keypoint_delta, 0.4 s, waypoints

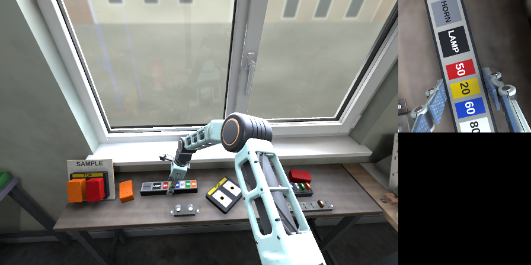R -144 745 543, -34 94 -2, -7 -1 100, 57. Base. Camera 777, 0 60 80, 100 0 0

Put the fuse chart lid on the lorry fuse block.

R500486499500499510501500490 B500500500
